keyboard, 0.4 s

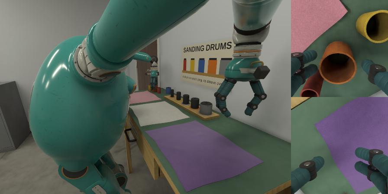R 258 160 368, -1 100 0, -100 -1 9, 44, tips 0 -31 145, 12 30 147, -12 30 147. L 70 257 1176, 1 100 0, 35 0 94, 65, tips 0 41 145, 12 -40 147, -12 -40 147. Base. Camera 1160, -1 28 96, 100 5 0

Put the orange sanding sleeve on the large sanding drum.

R> x1 L> x21 thumb 0 -12 0 index 0 12 0 middle 0 12 0
